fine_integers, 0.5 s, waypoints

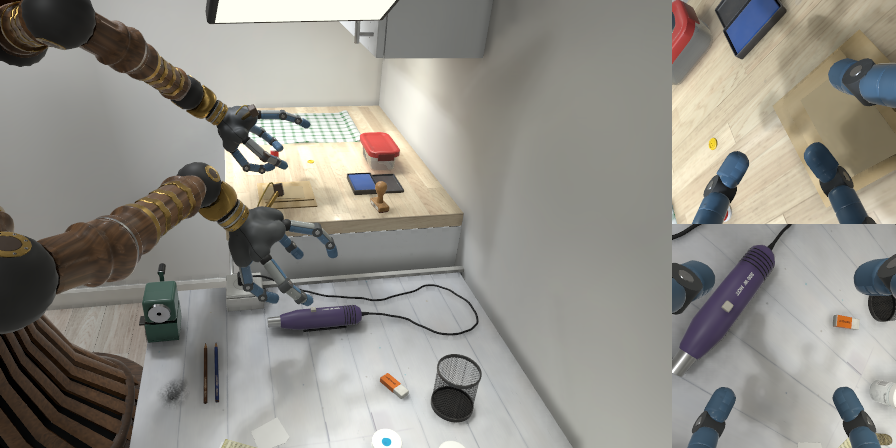R 680 -266 940, 66 -1 -75, -2 -100 0, 137, tips 0 -78 179, 79 0 179, 0 78 179, -78 0 179. L 677 165 1020, 79 0 -61, 0 -100 0, 97, tips 0 58 179, 108 0 179, 0 -58 179, -38 0 173. Camera 568 -1139 1582, 18 84 -51, 98 -18 4
68044,-26576,93956,29344,-263,11020,13660,0,-7825,17883,7869,3,17861,35,7795,17902,-7776,2,17859,67667,16476,102018,28194,92,13814,9656,0,5774,17930,10815,16,17903,6,-5842,17941,-3773,-1,17325

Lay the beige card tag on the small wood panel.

68148,-26509,93872,29328,-249,10996,13666,0,-7807,17884,7829,3,17861,35,7829,17902,-7814,2,17859,68184,27876,106195,28209,87,13802,10780,0,6327,17877,10725,16,17915,9,-6380,17879,-6357,-1,17892
